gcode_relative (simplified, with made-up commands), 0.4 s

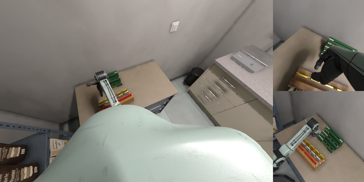R 573 163 133, -39 18 -90, 92 11 -37, 2, tips 25 31 149, 27 60 147, 7 43 87, -12 40 81. Camera 92 -20 889, 46 -15 -87, -31 -95 0

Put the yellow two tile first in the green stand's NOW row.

G91 G1 X-33.6 Y26.0 Z-18.2 A7.5 B-2.7 C0.2 S1.4
